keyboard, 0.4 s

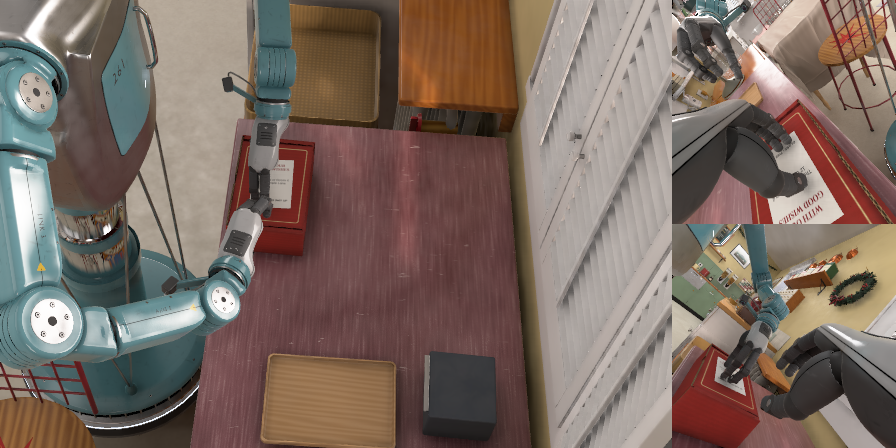R -57 1279 913, 22 74 63, 25 -67 70, 40, tips 15 20 125, 21 74 126, 4 75 125. L -54 1366 1076, 0 100 -1, 4 1 100, 42, tips 15 -18 124, 22 -76 126, 4 -76 125. Base. Camera 2224, 5 81 59, 100 -6 0

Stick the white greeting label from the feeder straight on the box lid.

L> d34 f8 s3
